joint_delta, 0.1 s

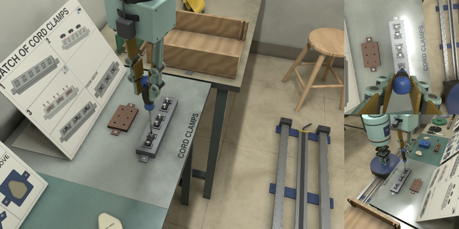R joints 41 38 98 0 44 64, 628 -524 214, 0 0 -100, -97 26 0, 32. Torso joints 145. Camera 394 28 726, 21 -67 -71, -96 -29 0

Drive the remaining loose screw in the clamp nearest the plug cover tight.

R501503501506494702468
